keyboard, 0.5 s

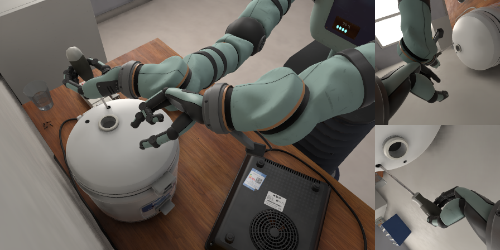R -202 384 421, -61 6 79, -78 16 -61, 23, tips 12 20 104, 19 56 105, 5 56 105. L -66 352 246, -81 47 -36, 41 0 -91, 15, tips 13 -20 104, 13 -59 105, 5 -37 62. Camera 778, 1 80 59, 100 -1 0

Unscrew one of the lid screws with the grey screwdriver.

R> f4 x15 L> w1 x1
